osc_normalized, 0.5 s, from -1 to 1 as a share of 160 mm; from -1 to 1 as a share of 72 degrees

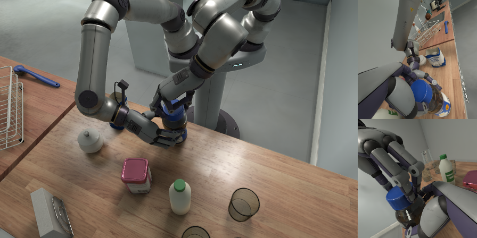R 511 -282 85, -34 78 -53, 93 37 -5, 67, tips 16 7 137, 26 92 138, 6 89 138, -15 84 134. L 512 -274 162, 1 -1 -100, -9 100 -1, 55, tips 20 -19 137, 26 -92 138, 5 -90 137, -11 -28 71. Camera 928 -320 654, -61 8 -79, 16 99 -2

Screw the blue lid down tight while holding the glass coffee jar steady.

[0.000, 0.000, 0.000, 0.000, 0.000, 0.000, 0.01, 0.000, 0.000, 0.000, 0.000, 0.006, 0.000, 0.000, 0.000, 0.000, 0.000, -0.001, -0.005, -0.013, 0.004, -0.011, 0.005, 0.005, -0.006, -0.07, 0.008, 0.263, 0.084, 0.012, -0.154, 0.020, 0.000, -0.131, 0.033, 0.000, 0.000, 0.000]
